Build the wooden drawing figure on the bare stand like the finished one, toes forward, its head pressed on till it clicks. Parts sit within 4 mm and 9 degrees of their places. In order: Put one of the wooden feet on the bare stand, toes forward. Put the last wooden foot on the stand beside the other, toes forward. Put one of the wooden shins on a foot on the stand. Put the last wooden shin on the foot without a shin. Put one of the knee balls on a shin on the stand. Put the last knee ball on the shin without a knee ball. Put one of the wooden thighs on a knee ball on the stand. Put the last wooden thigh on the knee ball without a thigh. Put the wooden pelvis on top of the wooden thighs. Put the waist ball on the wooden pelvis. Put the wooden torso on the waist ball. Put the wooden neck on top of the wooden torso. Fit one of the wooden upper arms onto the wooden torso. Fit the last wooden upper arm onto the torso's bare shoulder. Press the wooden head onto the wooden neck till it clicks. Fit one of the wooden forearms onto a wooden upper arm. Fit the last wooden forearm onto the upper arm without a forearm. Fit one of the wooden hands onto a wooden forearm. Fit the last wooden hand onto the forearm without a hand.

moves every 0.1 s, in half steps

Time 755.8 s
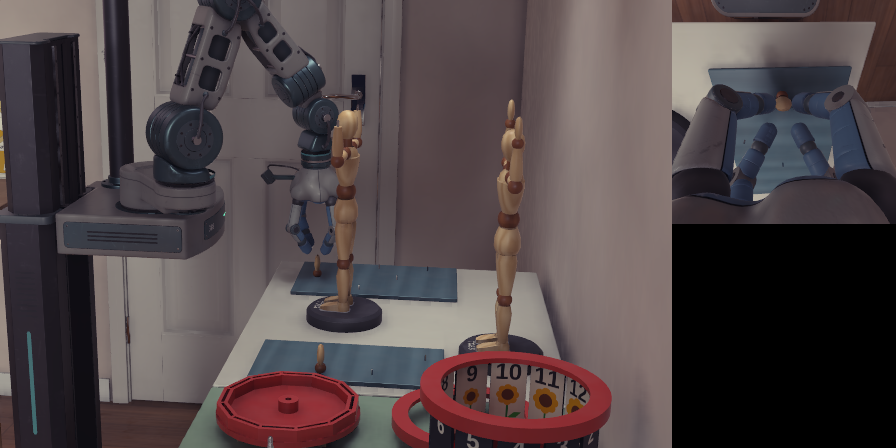C515 R497640735502600506578494563032t500475657i526500658m500525658r475500658e457518709

R500504500
R500518500500498500500
R500532502
R500542502
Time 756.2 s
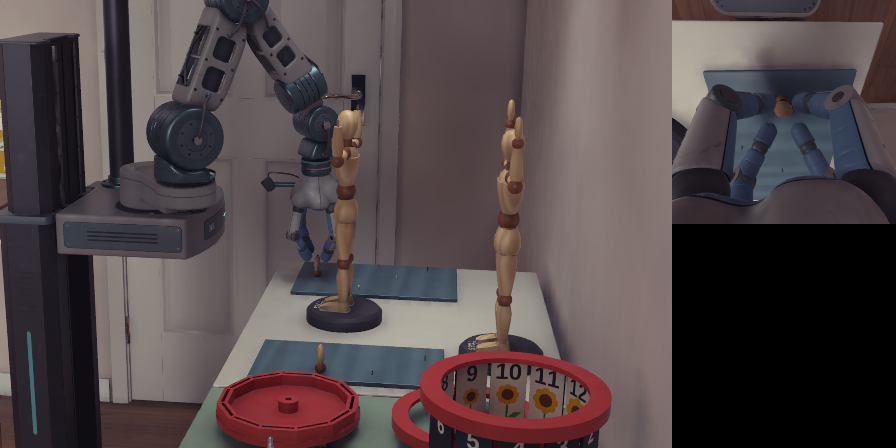C515 R497644736502600506577495564032t500475657i526500658m500525658r475500658e460519711

R500540500
R500526498
hold
hold
hold
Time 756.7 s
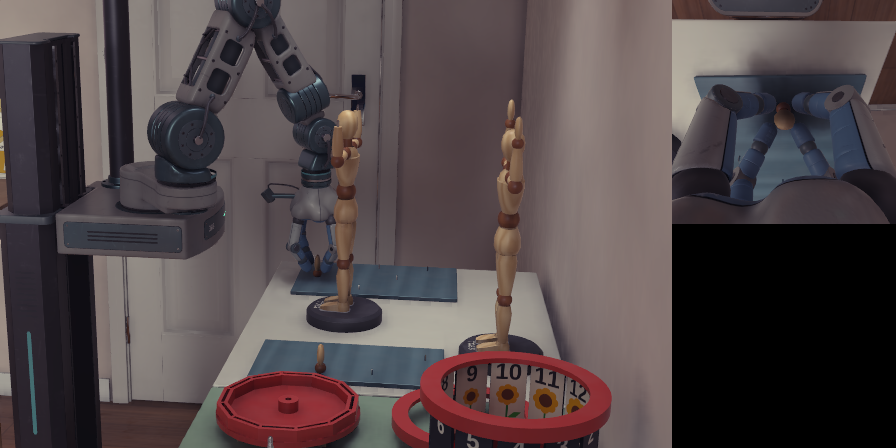C515 R497649736502600506577494564032t500475657i526500658m500525658r475500658e465521714

Rt500505500i494500500m500495500r506500500
hold
Ri494500500m500495500r506500500
Rt500505500i494500499m500495500r506500499
Rt500505500i494500499m500495500r506500499
